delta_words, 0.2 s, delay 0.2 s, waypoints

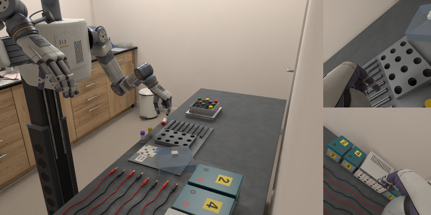R -276 210 652, 0 100 0, 89 0 -45, 96, tips 15 -12 123, 21 106 124, 4 106 125, -13 107 122, -28 104 102. L -1 517 1187, 0 100 0, -91 0 41, 19, tips 15 -24 124, 15 -70 126, 7 -44 74, -9 -40 66, -22 -39 59. Base. Camera 632, -1 38 92, 100 1 0

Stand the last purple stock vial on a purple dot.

R near 1 tipaway 0 L left 80 down 10 near 70 ccw 2 close 1t500500500i500500500m500500500r500500500l500500499 B500500500
